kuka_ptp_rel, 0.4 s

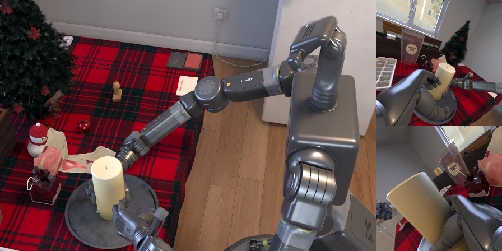R joints 71 4 -110 35 32 43 125, 593 126 81, -30 93 -22, 93 34 14, 88, tips 5 -13 121, 24 90 122, 3 89 122, -18 86 121, -41 81 110. L joints 14 37 7 107 90 -67 20, 465 224 188, -4 -87 -49, -99 11 -11, 60, tips 15 -10 125, 21 -84 126, 4 -84 125, -12 -85 122, -28 -87 109. Torso joints 257. Camera 207 1038 1316, 11 -71 -69, -98 -18 3

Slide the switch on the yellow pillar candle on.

R: GRIP(96.0)
R: SET_thumb({thumb_x -6.6, thumb_y -49.6, thumb_z -13.1})
R: SET_index({index_x 1.5, index_y 23.8, index_z 1.2})
R: SET_middle({middle_x -0.4, middle_y 32.6, middle_z 2.2})
R: SET_ring({ring_x -3.4, ring_y 26.0, ring_z 1.4})
R: SET_little({little_x -7.0, little_y 23.9, little_z -4.0})
L: GRIP(59.6)
